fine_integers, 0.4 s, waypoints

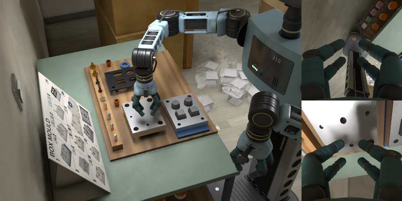R 514 -173 126, 5 14 -99, -91 42 1, 22, tips 19 -20 131, 19 19 131, -19 19 131, -19 -19 131. L 422 279 247, -1 0 -100, 39 -92 0, 22, tips 19 19 131, 19 -19 131, -19 -19 131, -19 18 131. Base. Camera 905 668 1037, -32 -66 -68, -88 47 -4
51399,-17303,12568,-16228,25398,1399,2221,1874,-1967,13098,1857,1874,13063,-1857,1896,13067,-1857,-1888,13080,42204,27900,24679,-30764,-6208,97,2176,1857,1899,13111,1857,-1897,13126,-1857,-1897,13126,-1857,1831,13124,0,0,0

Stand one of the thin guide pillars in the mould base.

66957,-14686,11461,-11942,25572,2089,2280,1874,-1993,13105,1857,1944,13076,-1857,1969,13084,-1857,-1952,13096,42199,27938,24669,-30773,-6211,122,2224,1857,1944,13155,1857,-1933,13136,-1857,-1933,13136,-1857,1867,13134,-18,9,3
